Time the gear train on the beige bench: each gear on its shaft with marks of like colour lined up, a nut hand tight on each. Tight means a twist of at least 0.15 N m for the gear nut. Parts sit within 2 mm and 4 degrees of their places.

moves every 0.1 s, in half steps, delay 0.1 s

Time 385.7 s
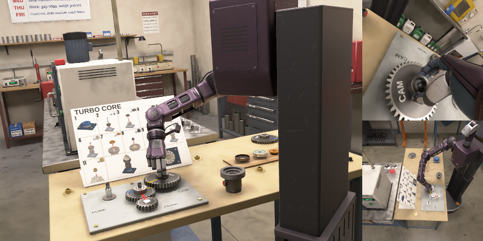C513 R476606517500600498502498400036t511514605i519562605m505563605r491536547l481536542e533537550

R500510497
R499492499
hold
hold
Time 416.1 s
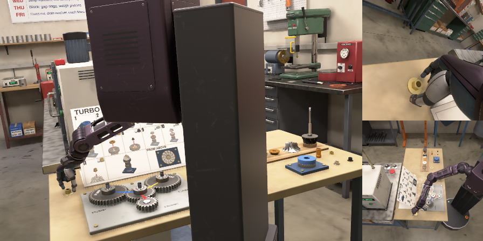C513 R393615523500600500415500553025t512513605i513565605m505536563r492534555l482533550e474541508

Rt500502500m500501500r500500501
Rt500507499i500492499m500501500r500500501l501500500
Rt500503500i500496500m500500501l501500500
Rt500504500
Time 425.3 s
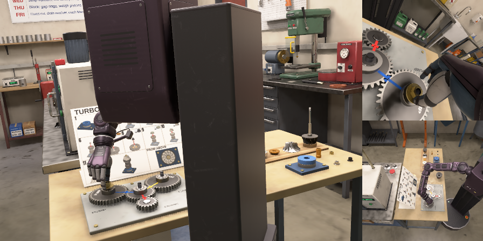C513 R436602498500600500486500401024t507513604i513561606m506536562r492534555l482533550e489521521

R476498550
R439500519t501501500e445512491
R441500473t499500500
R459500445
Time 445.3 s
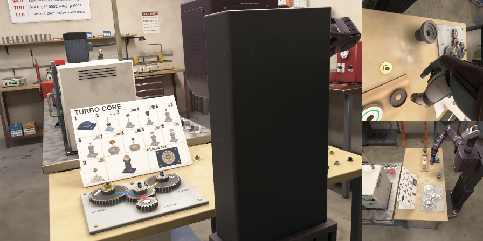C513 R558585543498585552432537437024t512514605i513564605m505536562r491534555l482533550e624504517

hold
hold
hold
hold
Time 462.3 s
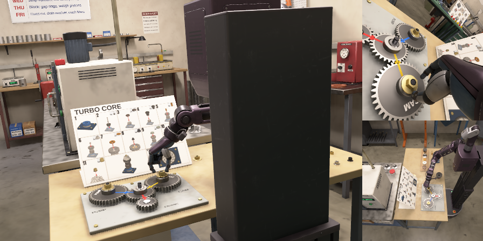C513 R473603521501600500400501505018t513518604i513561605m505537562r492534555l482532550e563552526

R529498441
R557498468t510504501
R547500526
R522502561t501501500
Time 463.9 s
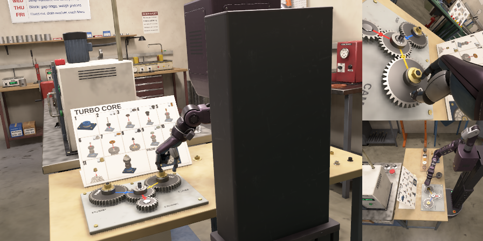C513 R481603521501600500400501505018t513518604i512561605m505537562r492534555l482532550e570552526

R435502497
R444500466
R480500438
R528498443
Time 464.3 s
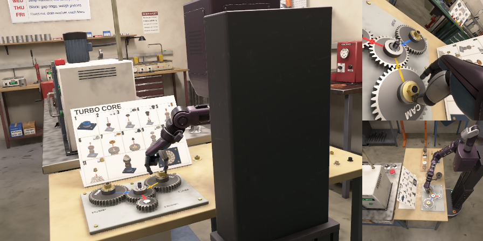C513 R472604518501600500400501505024t506512604i512561605m505537562r492534555l482532550e561553525

R558498473t509509500
R550500524t503504500
R517502560t500501500e517472531
R469502552
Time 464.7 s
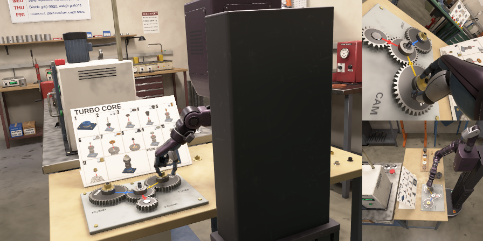C513 R480603515500600499400500504019t513518604i514563606m505537562r492534555l482532550e569555523

R440502535
R450500476
R482498438
R529498441
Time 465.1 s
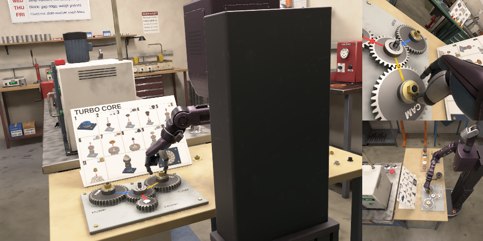C513 R472604518501600500400501505022t506514604i512561605m505537562r492534555l482532550e561553525

R557498468t510506500
R547502526t504503500
R514502561t501501500
R469502554
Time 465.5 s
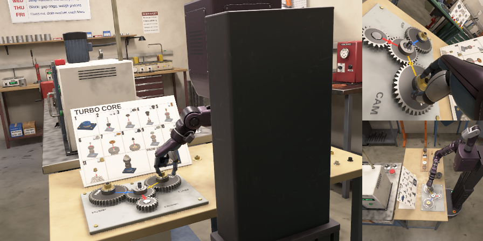C513 R480604515500600499400500504019t514518604i514563606m505537562r492534555l482532550e569554524

R441502533
R448500475
R482498438
R529498439t503502500
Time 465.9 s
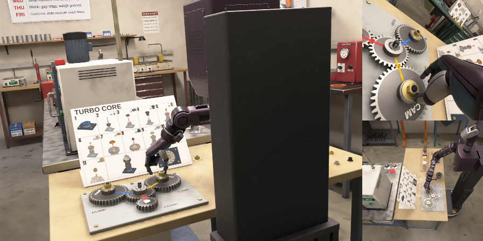C513 R472604518501600500400501505022t506514604i512561605m505537562r492534555l482532550e561553525

R557498468t509506500e556502497
R548500524
R514502561t501501500
R469502554
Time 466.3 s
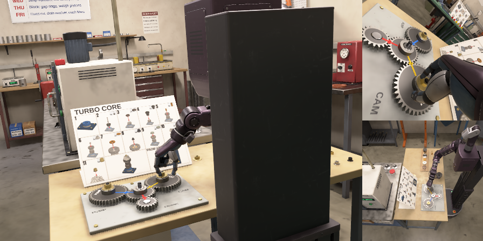C513 R480604515500600499400500504019t513518604i514563606m505537562r492534555l482532550e569554524

R441504533
R449502473
R482498438
R529498441t503503500
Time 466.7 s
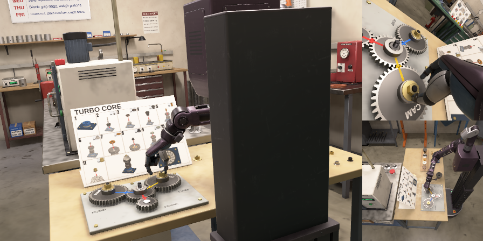C513 R472604518501600500400501505023t506513604i512561605m505537562r492534555l482532550e561553525

R557498468t508507500
R550500524
R519500560t500501500
R484502550
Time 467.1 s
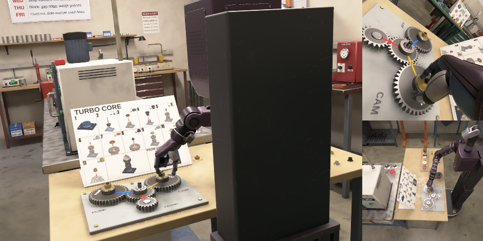C513 R480604515500600499400500504019t513518604i514563606m505537562r492534555l482532550e569554524

R470504530i498495499
R475502492i499493499
R490502475i500498500
R496500474
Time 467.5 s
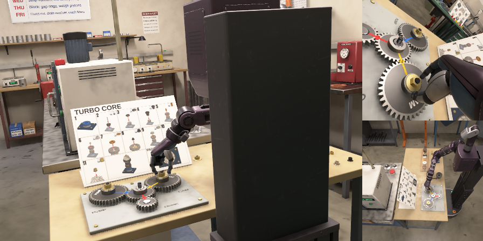C513 R476604519501600500400501505018t513518604i513560605m505537562r492534555l482532550e565553526

Ri500501500
hold
hold
hold
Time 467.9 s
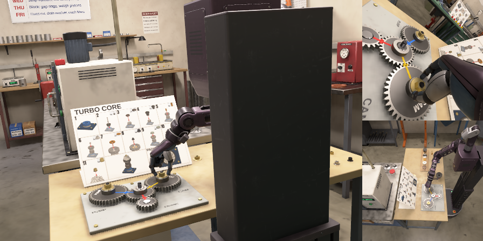C513 R476604517501600500400501505018t512518605i513561605m505537562r492534555l482532550e565554524

hold
R502500500
R501500502
hold
hold
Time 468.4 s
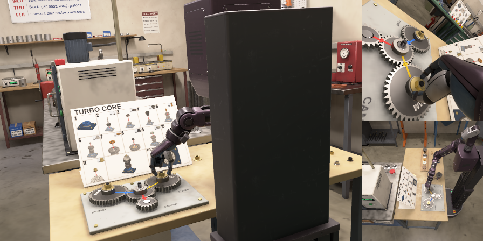C513 R476604517501600500400501505018t512518605i513561605m505537562r492534555l482532550e565554524

hold
R499500498500498500500t500505500i500496500e498492508
R499500498500494500500e498490510
Rt500505500i500496500
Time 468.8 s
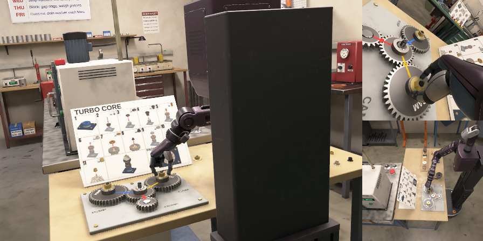C513 R476604517501600500400501504016t513520605i513559605m505537562r492534555l482532550e565553525

Rt500505500
Rt500504500i500501500
Rt500504500
Rt500501500i500499500
R498500500t501507498i501492499m500500499r500500499
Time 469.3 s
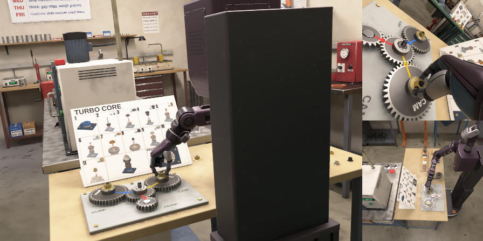C513 R476604517501600500400501502010t513525605i513559605m505537562r492534555l482532550e565552526

Rm500500498l501501499
Ri501492498r500500498
Rt501508498i501493498m500500498l500501498
R499500498t501509497i501492498r500500498
Rt501510497i501491498m500500498
Rt500511496i501490497e493480521
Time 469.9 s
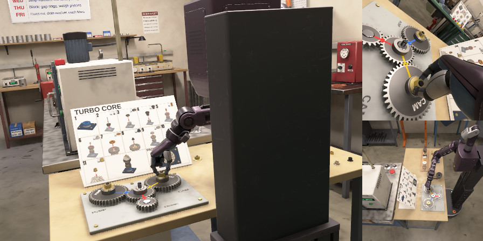C513 R476604517501600500400501502006t513527604i513555605m506537560r492534553l482534548e565552526

Rt500512496i501488497r500501499l501500499e486460540
Rt501513496i502487496m500500499e481450545
Rt502515495i502486496e478448542
Rt502516494i503485495m500500499r500500499l500500499e475448537
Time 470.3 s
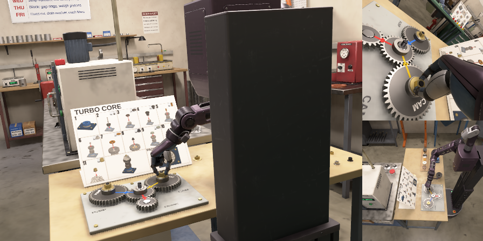C513 R476604517500600500400500502005t513528604i513554605m506537558r492535552l482534547e563546532

Rt502518494i503484495e474452531
R498500500500510500500t502519493i503483494m500500499r500500499e487478513
R499500498500522500500i502482493e499510494
R499500498500530498500t502521492i502481493m500500499r500500499l500500499
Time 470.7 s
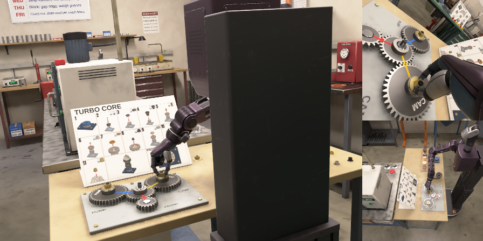C513 R476604517500600500400500505005t513528604i515554605m506537557r492535551l482534546e559537538

R499500498500530498500t503522491i502480492
R498500500500530500500
R498500500500530500500t505524490i502478491m500500499r500501499
R500500500502530500500t507525489i503477490l500501499
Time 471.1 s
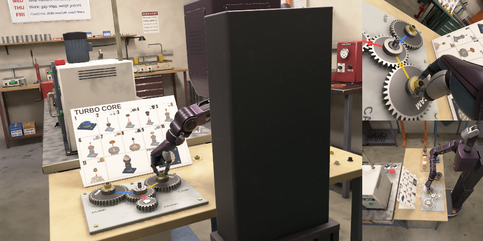C513 R476604517501600499403501526005t511528604i514553605m506537556r492534550l482534545e560543534

R500500500502530500500
R500500502502532499500t510527487i505476489m500500499
R501500502500530498500t511528487i505475489r499500499
R501500502500524500500t512529486i505474488
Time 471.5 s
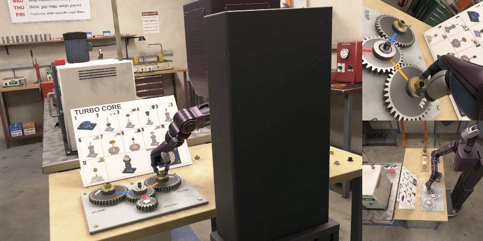C513 R476604517500600500411500546004t507528604i513553605m506537556r492535549l482535544e559548529

R501500502502516500500t513530485i505473487m500500499e495506495
R501500502502512499500t514531484l500500499
R501500502500512498500t515532483i504472486r500501499
R501500502500512500500t515533482i504471485m500501499
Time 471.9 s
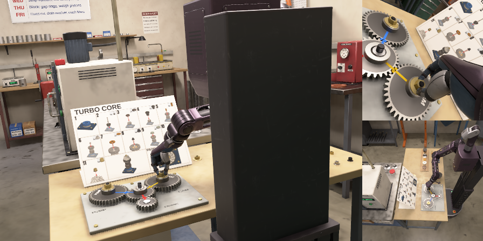C513 R476604517500600500418500557003t506529603i515553605m506537554r491535549l482535544e558550528

R501500502500510500500t516534481i504470484
R501500502500510498500t517535480i505470483r500500499
R501500502500512498500
R500500500500500500500
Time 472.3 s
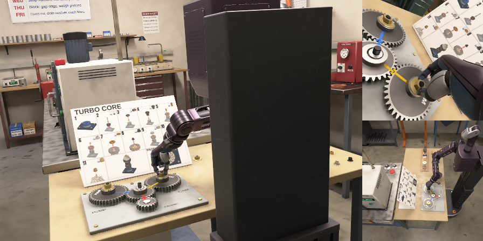C513 R476604517500600500422501563004t506529603i515552605m506538554r491536548l481535543e558552526

Rt519535479m500500499
hold
hold
Rt520536478i505471484l500501499
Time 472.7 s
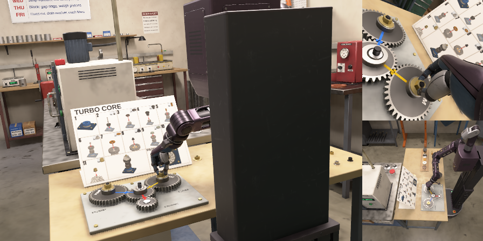C513 R476604516500600499422500563004t505529603i514552604m506538553r491536547l481535543e558552526

Rt518534481i504472485
Rt510516495i501487495l501500500
R500498500t500499500i499500500l500499501
R500496500t500497500i499502500
Rt500495500i500504500
R502494500t504486500i500512500m500499503r500500501l501499502
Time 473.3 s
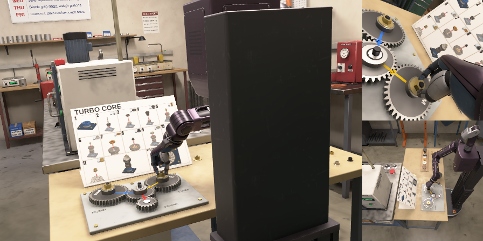C513 R476604517500600500422500563008t504526603i514555605m506538553r491536547l481534543e558552526

R500490498t506486500i499514500m500500505r500498505l501499503
R499480498t506491501i498510500m500500506r500499504
R499470498i498501500m500500505l501499505
R507446504503504505500t502501501m499499504r500499503
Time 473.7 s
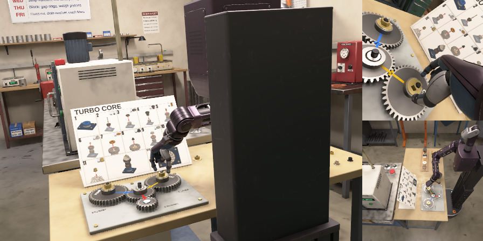C513 R476601517500600500422500563027t510513604i513568605m506538558r491535551l482533546e558551527

R518416512507508514500t502501500i500497500m499499503e521466534
R539410528515512524500m500499502r500499503e546454542
R558424541521512532500e582466528
R570448552528512538500m500500501e609484501
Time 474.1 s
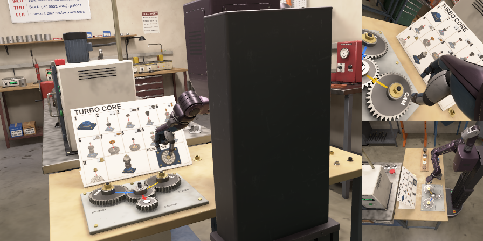C513 R483583523485598510429482568023t512514604i513565605m505536562r491533554l482533550e568544533

R573470555532514537500r500500501e615494482
R573486563536514531500e607494472
R571496573537516527500e595490471
R559502590524516512500
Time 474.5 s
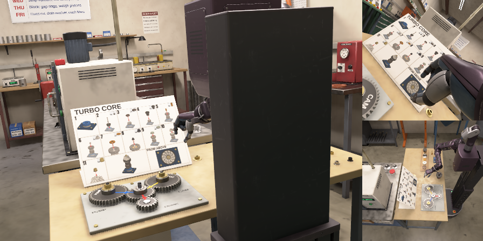C513 R498578537465587535444450566023t513514604i513564605m505536562r492533555l482533550e590542529

R546504610507518496500
R531508620490518481500
R521516620477516476500e492444541
R514530612467512474500
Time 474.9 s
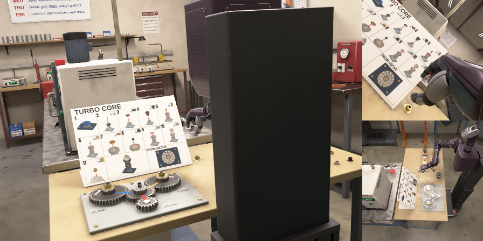C513 R505580558475590537448455573023t513514604i513564605m505536562r492533555l482533550e595536531

R509542601463512475500
R506556588460512476500
R503570573461512480500
R501574554471510485500
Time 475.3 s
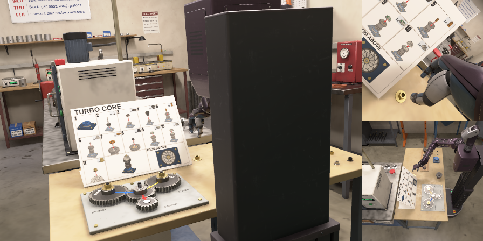C513 R508591579494599512449486585023t513514604i513564605m505536562r492533555l482533550e587527540

R499570529482510490500e449512506
R500550510491508496500
R500528502
R500510498
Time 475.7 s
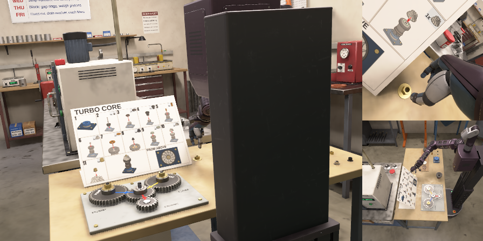C513 R508604585500600500454500589023t513514604i513564605m505536562r492533555l482533550e576529542

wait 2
R499500498
Rt500502500i500499500
R499504496500510498500t500505500i500495500
R499508496500526498500t500501500i500500501
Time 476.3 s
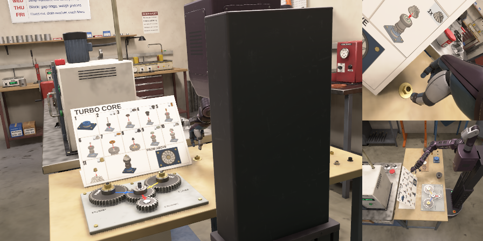C513 R508605585500600500454500589023t513515604i513564605m505536562r492533555l482533550e576530541

R497512495500536500500t501508499i501492499
R498514493502536500500t500499500i500499500
R498524493502536500500t500500501
R498536493500536500500
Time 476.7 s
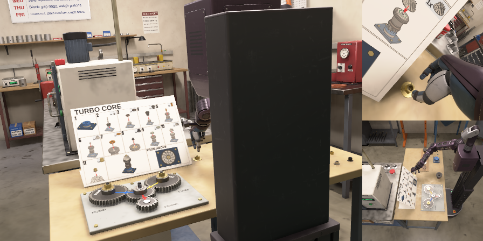C513 R508607584500600500475500597015t513520604i513559605m505536562r492533555l482533550e572534540

R499538496500526498500t500499500
R499530498
R500518498
R499506498
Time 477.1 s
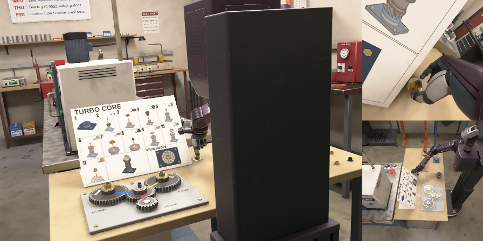C513 R508615583501600500493500600018t513518604i513561605m505536562r492533555l482533550e566540537

hold
hold
hold
hold
Re499494504
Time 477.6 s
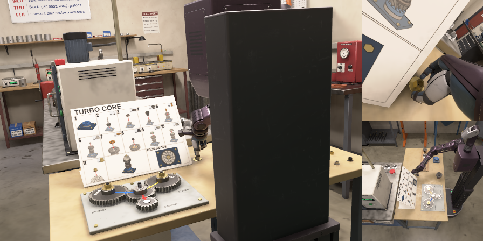C513 R508615583501600500492500600019t513517604i513561605m505536562r492533555l482533550e566540536

hold
hold
hold
Rt500505500i500496500
hold
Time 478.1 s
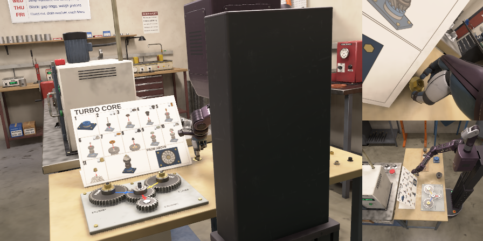C513 R508615583501600500492500600019t513517604i513561605m505536562r492533555l482533550e565540537

Ri500496500
Rt500504500i500496500
Rt500503500i500496500
Rt500503500i500496500
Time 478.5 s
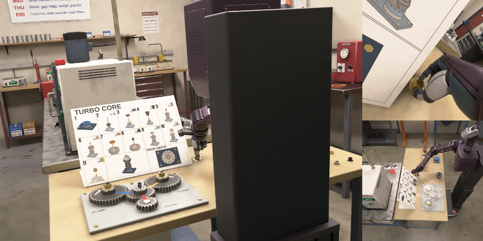C513 R508615583501600500492500600011t513523604i513556605m505536562r492533555l482533550e565540537

Rt500503500i500495500
R499498498t500503500i500497500
Rt500501500i500497499
Rt500507498i501492497m500500499r500501499l500500499
Rt501513496i502487495m500500497r500500497l500500498
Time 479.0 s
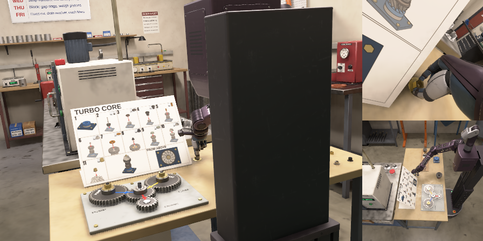C513 R508615583501600500492500600008t513524605i513553606m505536562r492533555l482533550e565539537

Rt501515495i502486495l501500498
Rt501515495m500500497r500500498l501500498
Rm500500497r500500498l501500498
Rr500500498
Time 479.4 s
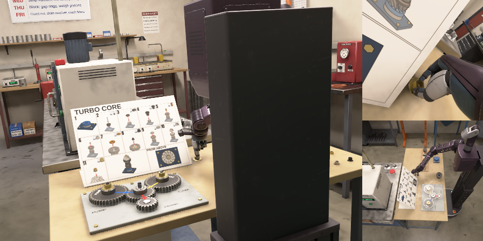C513 R508615583501600500492500600006t513526604i513552605m505537558r492534552l483533547e565540537

Rm500500497r500500498l500500498
hold
R500496498m500500498r500500498l500500498
R500492498m500500498r500500498
R499484498
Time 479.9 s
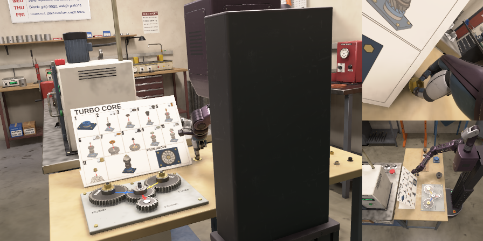C513 R508615583501600500492500600006t513526604i513552605m505537555r492533550l482533545e566539537

R499472498
R499456498502498500500m500501498r500501499l500501499
R499432494503488503500
R499412487509478504500e553456519
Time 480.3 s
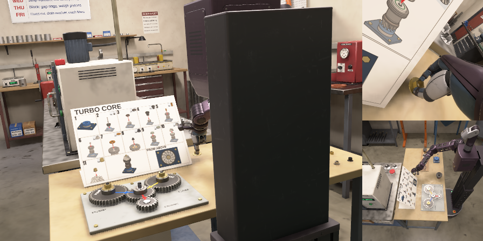C513 R508608583500600501491499600006t513526604i513552605m505537553r492534548l482533544e568537538

R500400475519470507500e567452514
R499398463526466510500
R496406450532464512500r500501499l500501499
R492414438536466513500
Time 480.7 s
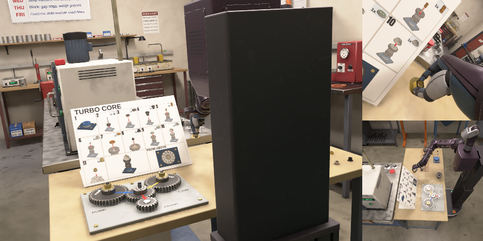C513 R508585577491598519467479592006t513526604i513552605m505538553r492534548l482534543e585528540

R489426425536468515500
R484438414536468515500e539504483
R478454402534466514500r499501500e527510484
R472470395528464513500
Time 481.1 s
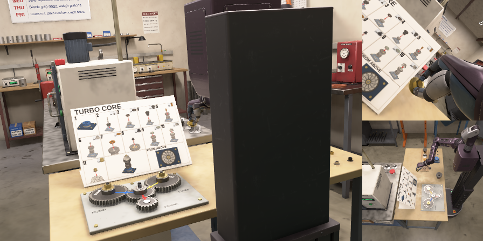C513 R505572563477590537453456576006t513526604i513552605m505538553r492535547l482535543e592527538

R467484389520462509500
R460494385514460503500
R453500388509458498500e476522498
R445500394503456495500e461514509
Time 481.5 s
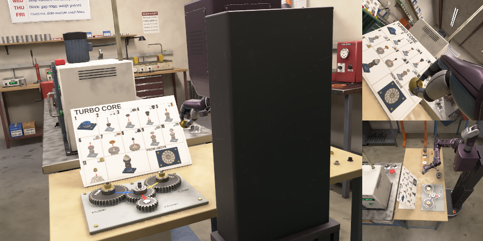C513 R498569540462583541437445554006t513526604i513552605m505538553r491536547l482535543e592533534

R437500403500456492500e446506518
R431500411496456489500e428496524
R425500418491458479500
R423504426486462472500
